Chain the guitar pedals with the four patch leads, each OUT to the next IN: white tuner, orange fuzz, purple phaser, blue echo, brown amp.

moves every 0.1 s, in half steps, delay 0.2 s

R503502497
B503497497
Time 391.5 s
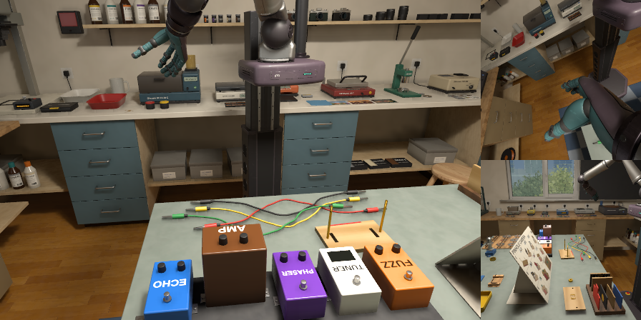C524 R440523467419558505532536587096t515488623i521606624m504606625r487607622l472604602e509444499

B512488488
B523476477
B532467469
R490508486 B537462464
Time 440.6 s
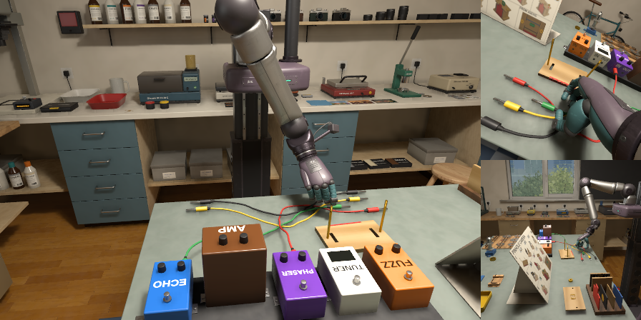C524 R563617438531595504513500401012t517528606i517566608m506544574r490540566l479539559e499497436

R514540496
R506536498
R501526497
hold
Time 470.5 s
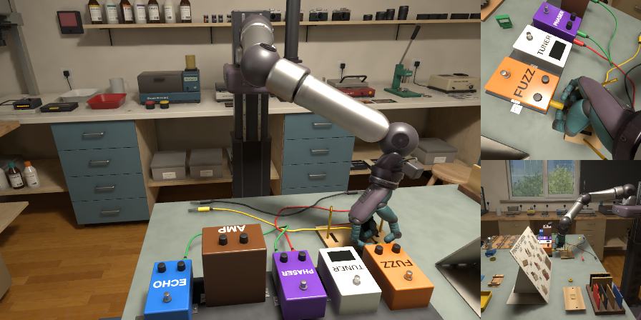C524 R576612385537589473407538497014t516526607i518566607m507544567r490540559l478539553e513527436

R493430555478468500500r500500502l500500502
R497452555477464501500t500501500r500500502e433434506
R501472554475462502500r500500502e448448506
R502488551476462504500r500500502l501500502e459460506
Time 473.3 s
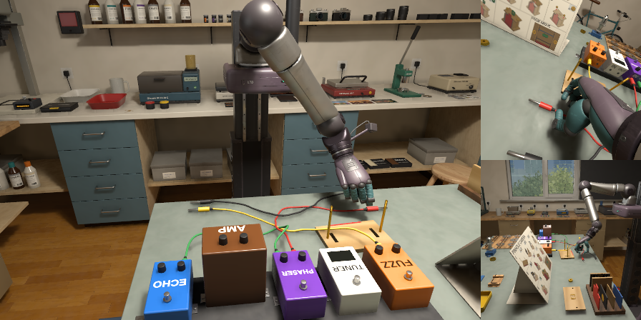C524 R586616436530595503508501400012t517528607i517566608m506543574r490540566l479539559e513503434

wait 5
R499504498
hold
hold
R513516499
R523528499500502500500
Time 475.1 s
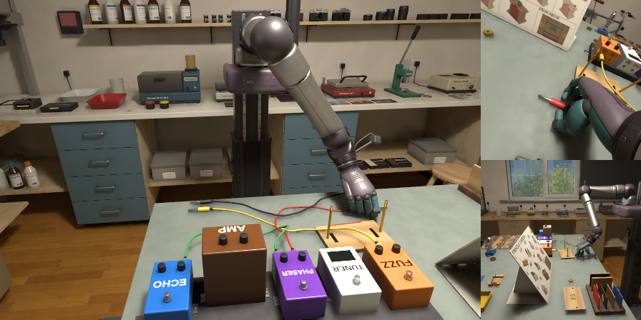C524 R591626436530595503509500400012t517528607i517566608m506543574r490540566l479539559e519513434

R498504496t500505500i500495500
hold
R500502496i501495500
Ri501495500
Rt500501500i501495500
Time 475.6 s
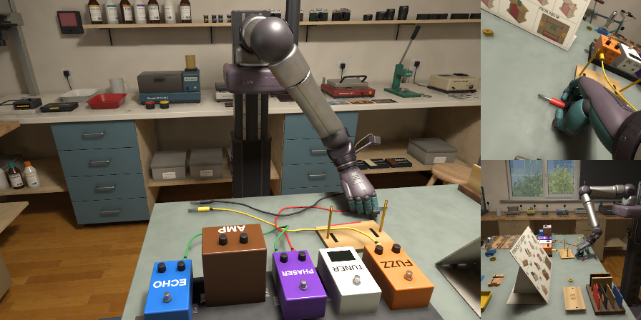C524 R591626436530595503509500400007t517531607i518563608m506543574r490540566l479539559e519513434

R499500498t500497500i500495500
R499486498500504500500t500502498i500496498
R497468497499508498500t502513493i503488492m500500498r500501498l500500498
R490456496497518497500t503523486i504481485m500500497r500500497l501500497e489472500
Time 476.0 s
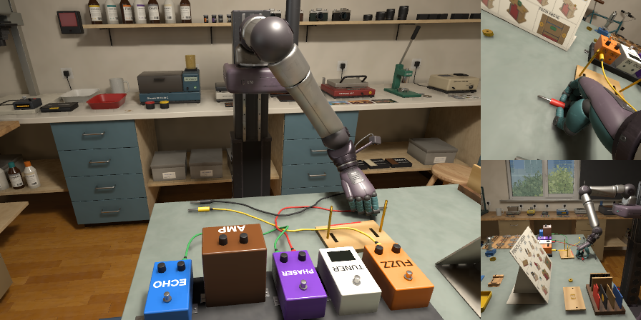C524 R591625436530595503509500400004t517532607i518559609m506543574r490540566l479539559e519512434

R482454494496528495500t504524485i503480484e488482496
R475462491490536491500t504525484i500479485m500500497r500500497l501501497e488500498
R469474489486540488500t505524485m501500497r500500497e491516499
R468484490486542486500i504478485m501500497l500500498e494532500
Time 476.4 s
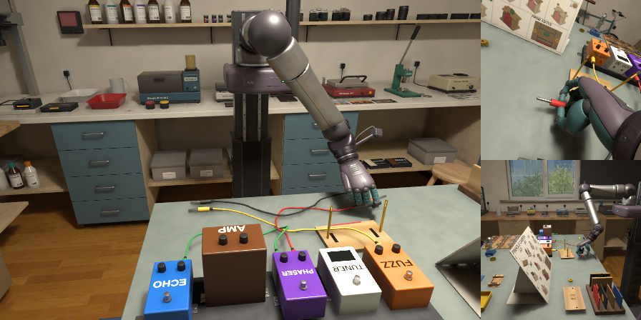C524 R590618436532595498500498400000t517535605i521557606m506544571r490540563l479539557e517509434

R465490489488544486500i504477484m500500497r500500497l500500498
R465492489489544485500
R466492486489544485500i505477483m500500497r500501497l500501498
R467494483494544485500
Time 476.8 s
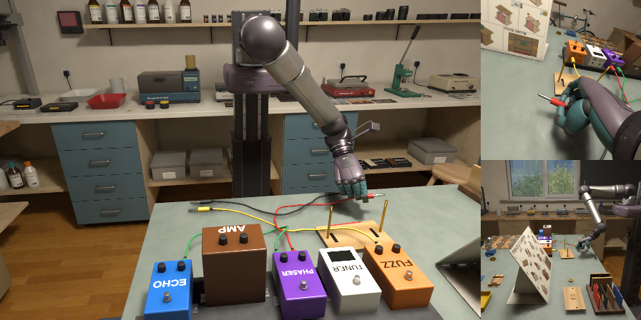C524 R585614434536592483476492403000t518536605i519557608m507544567r490540560l479540554e514513434

R467496479496544486500
R468496476501546487500m500501498r499501499l500501499
R470496474504546488500e481532506
R474498470507546491500
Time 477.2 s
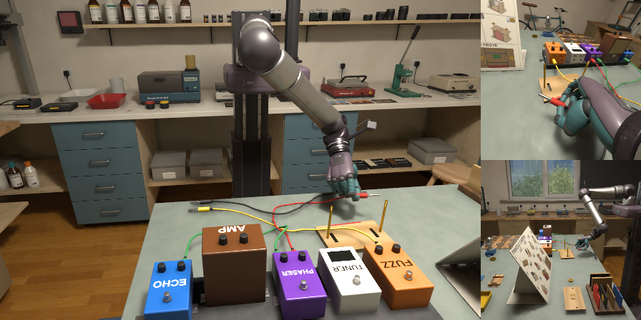C524 R579612431538587469451491413000t518535606i519557608m507544565r490541557l479541552e511518434

R475500465510546492500r500501499l500501499
R479502461515544494500
R482502456516544496500
R487502449518544497500
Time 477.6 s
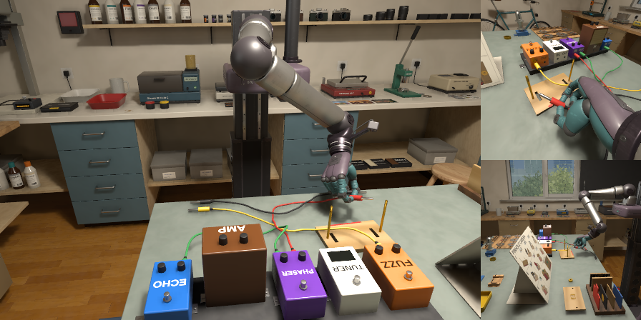C524 R574610426534586462429497430000t518535606i518557608m507545563r490542557l478542551e507523435

R492506445519544499500
R497508436522542502500
R501510430523540503500e518514501
R502512428524540505500
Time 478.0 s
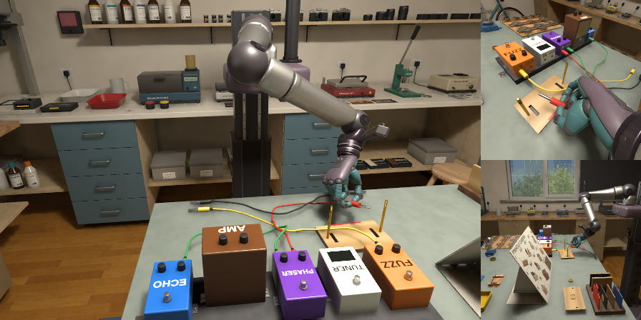C524 R571610418526589462413505451000t518535606i518557608m507545563r490542556l478542551e505526436

R502514426524540505500
R494518424519538505500
R487524423514534503500
R479528435508524503500
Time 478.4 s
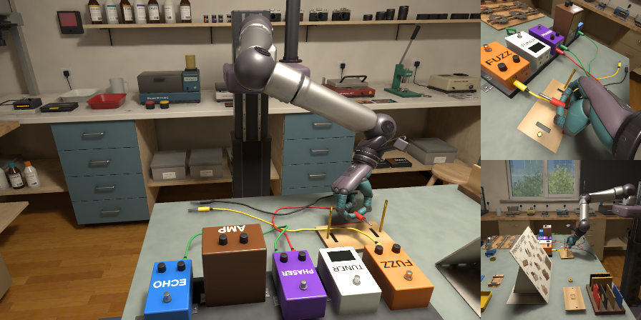C524 R571612407516594470404507474000t518535606i518557608m507545563r490542556l478542551e510529436

R477526449504514500500
R484518466
R492512480
hold
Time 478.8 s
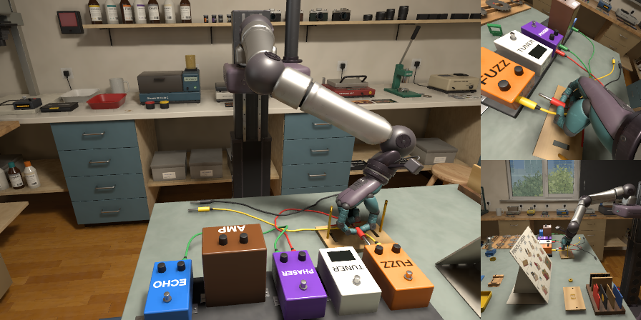C524 R568615397509596474401507490000t518535606i518557608m507545563r490542556l478542551e516532437

hold
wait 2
R501504491
R499504487
R499504483
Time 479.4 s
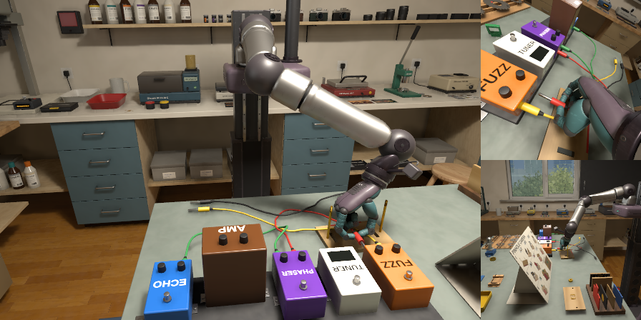C524 R567616395510596474401507490000t518535606i518557608m507545563r490542556l478542551e516532437

R499504483
R501504482
R501504482500500496500
R501504482501500491500
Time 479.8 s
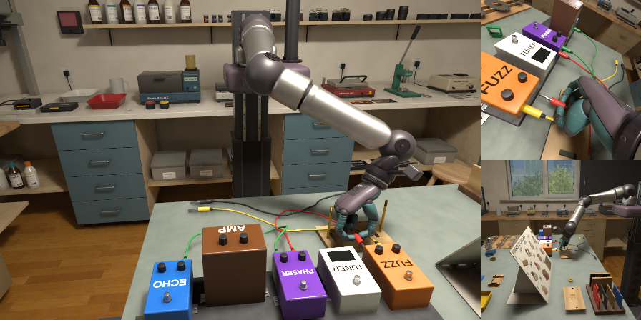C524 R566616393510596474401507490000t518535606i518557608m507545563r490542556l478542551e516532437

R501504482502500484500
R502504484502500480500
R502504484503500477500t503523485i506477482r500501500e435492501
R502504484502500480500e438492502
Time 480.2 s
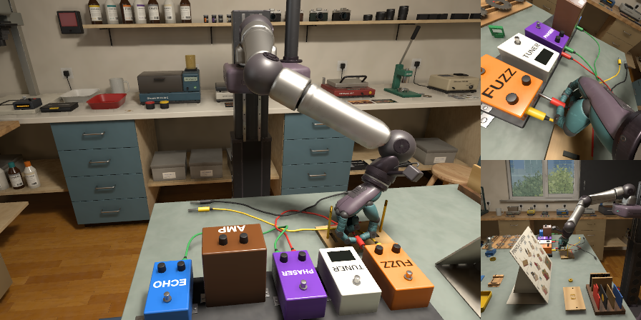C524 R566616391515595474401513490000t518535606i518557608m507545563r490542556l478542551e513532437

R501502487501500482500e444492502
Re457490501
R501504493
R501504493
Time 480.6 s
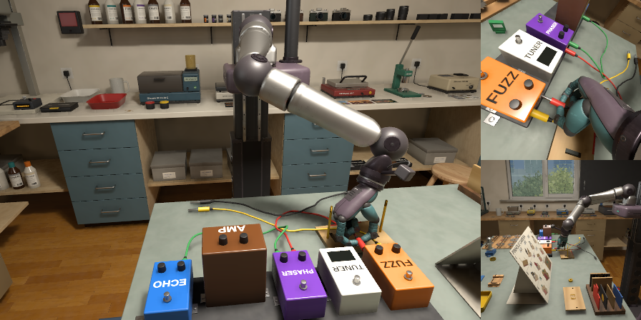C524 R567616389525594475403523491000t518535606i518557608m507545563r490543556l478542551e508533437

hold
hold
hold
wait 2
R504504488500500496500
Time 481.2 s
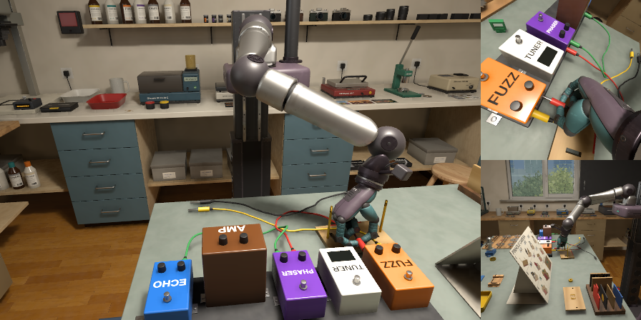C524 R567616389527593475404526490000t518535606i518557608m507545563r490543556l478542551e507533437

R505502481501500493500
R504502472502500490500
R504502468502500488500
R506502467
R507502465
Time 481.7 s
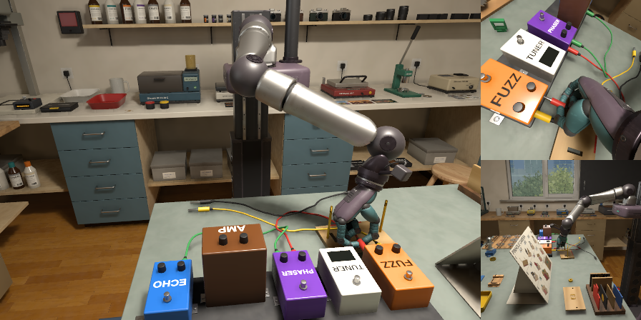C524 R567616387530592476405529491000t518535606i518557608m507545563r490543556l478542551e506533437

R507502460
R508504462
R506502472
hold
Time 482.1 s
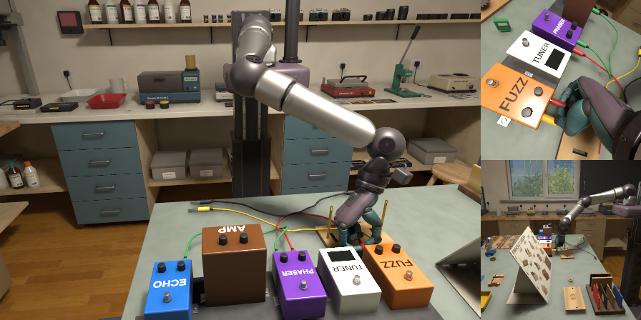C524 R568616384533591476406532491000t517536605i518557608m507545563r490543556l478542551e507534437

R505502476
hold
hold
R502502484
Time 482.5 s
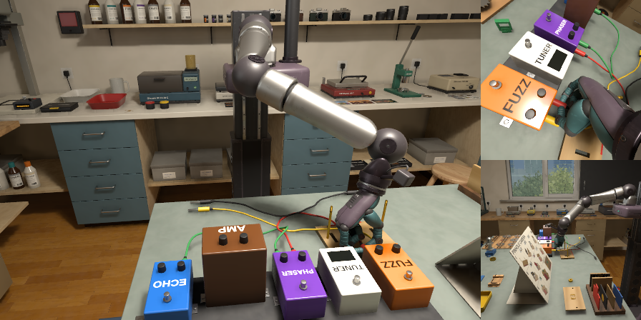C524 R568616383533591476406532491000t515536605i518557608m507545563r490543556l478542551e508534437

R501502491
R499504498
R499504503502498499500
R499504503
hold
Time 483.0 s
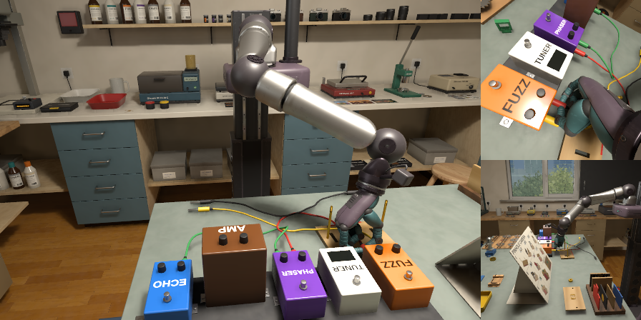C524 R568616383534591476406532491000t516536605i518557608m507545563r490543556l478542551e507534437

hold
Rt503523484
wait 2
R501504493
R504504488
R505502481
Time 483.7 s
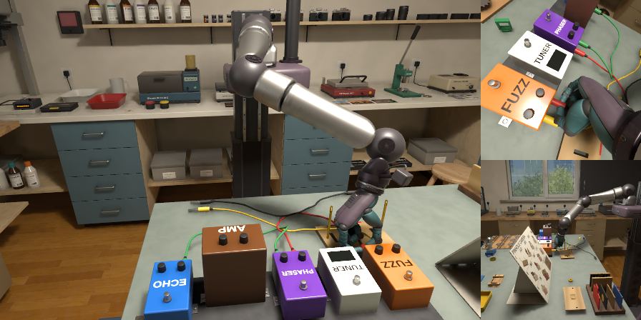C524 R567616384534591476406533491000t517535606i518557608m507545563r490543556l478542551e506533437

R508502477
R506502478
hold
hold
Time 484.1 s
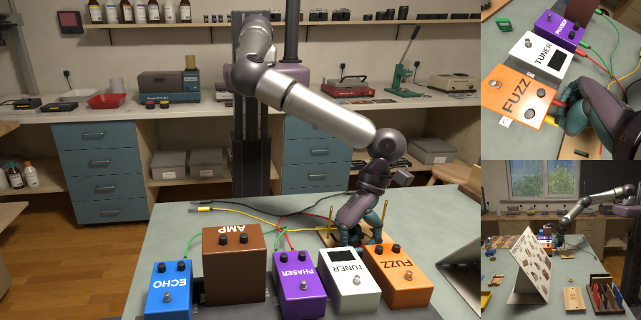C524 R568616383534591477406532491000t516536605i518557608m507545563r490543556l478542551e507533437

R505502481
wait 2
R504502483t503512493i503487492
R505502485t501500500i500499500
R504502490t500498500i500502500
R504500494t500495500i500503500
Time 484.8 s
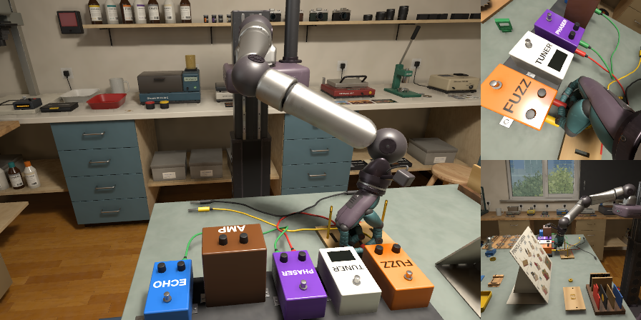C524 R568616383534591477406533491000t515536605i518558608m507545563r490543556l478542551e508533437

R504488500t500491501i499507499m500499503r500499502l500499501
R503466507500500500500t501492502i499507499m500500506r500500504l501498505e458472498
R496434512496502500500t502497501i499506499m500500506r500499504l500499503
R486410519489506500500i500501500m500500506r500497504l501498505
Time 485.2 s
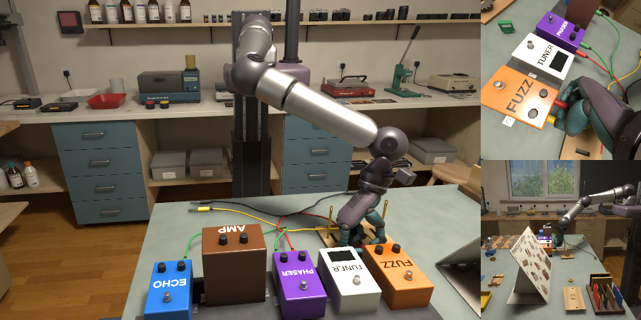C524 R568614382534591476406533491010t515529606i518564608m507544565r490542557l478542551e507533437

R463402531483514501500m500499505r500498504l500500503
R441412546480522500500m500499504r500499505l500500503
R419440560478532500500i500499500l500500502e389458520
R405470568480538500500e393482529
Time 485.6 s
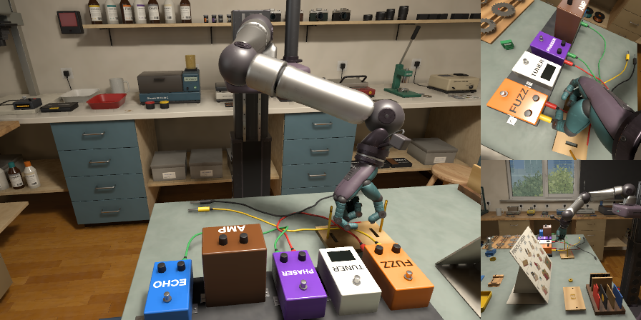C524 R565599387532589468405532493013t517528606i517567608m507543572r490540563l478540557e500526437

R396494572482542499500r500500501
R393506575486542497500l501500501
R392514578490544498500
R393518577495544498500l500499501
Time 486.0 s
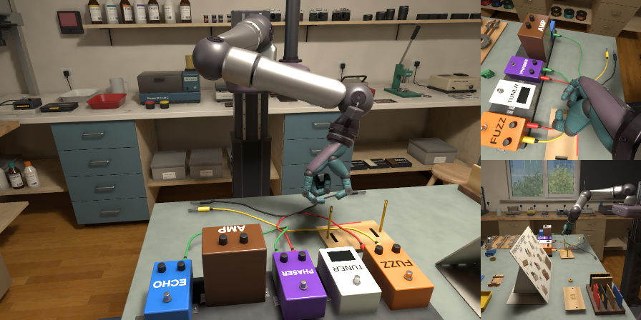C524 R548593398524584452406532510012t517528606i517566608m507543574r490540566l478540558e484523440

R395526576499544498500e412496550
R397530575504544498500e417486550
R397534575508544499500
R399534575511542500500l501500500
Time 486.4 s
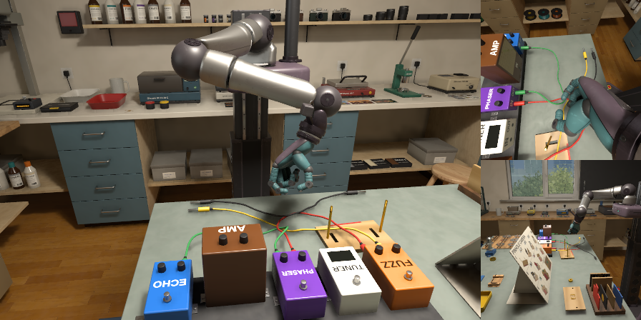C524 R529595412512582444412535532012t517528606i517566608m507543574r490540566l478539560e470524447

R399534575515542500500e422474558
R401534574520542500500e426474561
R400534572522542502500
R404534570525540503500
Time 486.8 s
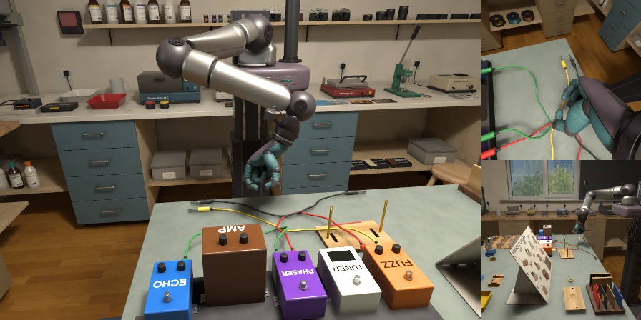C524 R511600425499585447423533555012t517528606i517566608m507543574r490540566l479539560e459523455

R407536567526540504500
R410540566526540506500
R416550559525538507500e446512572
R425556553522536506500
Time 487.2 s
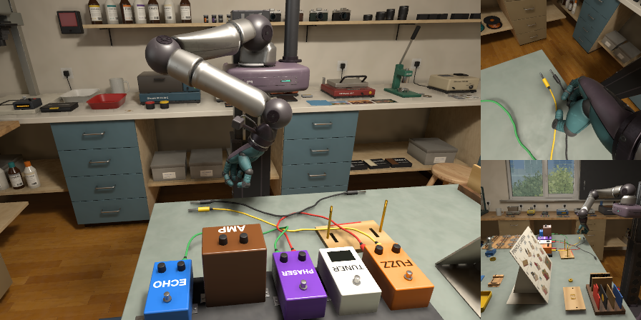C524 R494606438486591461438523575012t517528606i517566608m507543574r490540566l479539560e449522464

R441552540515530505500
R458542528510522502500
R478528514
R491518504
